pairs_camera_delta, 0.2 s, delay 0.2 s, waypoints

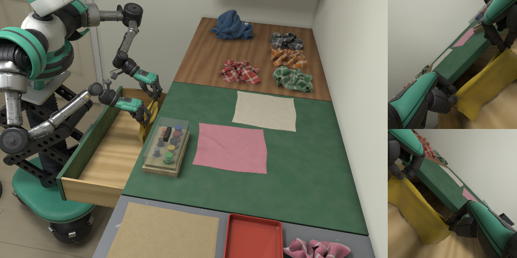R -210 -30 1389, 30 79 53, 95 -26 -14, 0, tips 11 46 124, 25 48 125, 5 62 125, -10 43 56, -22 42 51. L -174 -140 1539, 30 79 53, -88 3 47, 0, tips 15 -42 122, 23 -54 126, 4 -50 123, -10 -43 56, -22 -42 51. Base. Camera 1643, 5 -79 -60

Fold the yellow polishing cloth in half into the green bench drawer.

R: position x=-16 y=+3 z=+5 rotation rx=+0.3 ry=-0.9 rz=+1.3 thumb thumb_x=+8 thumb_y=+29 thumb_z=-14 index index_x=-7 index_y=-14 index_z=-7 middle middle_x=+0 middle_y=-12 middle_z=-6 ring ring_x=+0 ring_y=+0 ring_z=+0 little little_x=+1 little_y=-1 little_z=+1 | L: position x=-16 y=+2 z=+6 rotation rx=+0.3 ry=-0.9 rz=+1.3 thumb thumb_x=+3 thumb_y=-22 thumb_z=-10 index index_x=-3 index_y=+15 index_z=-6 middle middle_x=+1 middle_y=+10 middle_z=-6 ring ring_x=+0 ring_y=+0 ring_z=+0 little little_x=+1 little_y=+0 little_z=+0 | base forward=+1 left=+0 turn_left=+0.0
